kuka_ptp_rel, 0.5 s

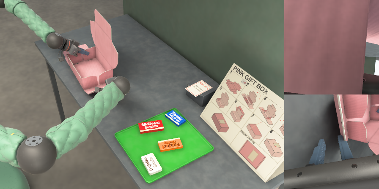R joints 102 56 -110 97 -43 55 -158, 805 -233 67, -1 71 -70, -1 70 71, 30. L joints 97 48 -105 120 34 -69 89, 822 166 55, 79 0 -61, -1 100 -1, 2. Torso joints 503. Base. Camera 438 -1348 1077, 33 67 -66, 90 -45 -1

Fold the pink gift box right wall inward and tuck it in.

R: PTP_REL {A1 2.81, A2 -3.85, A3 0.56, A4 1.62, A5 -0.33, A6 -1.83, A7 6.23}
R: GRIP(72.5)
L: PTP_REL {A1 -0.20, A2 0.02, A3 -0.01, A4 -0.06, A5 -0.21, A6 0.08, A7 0.04}
L: GRIP(0.2)
SET_torso({t1 1.6})
SET_base({forward 0.0, left 0.0, turn_left 0.06})
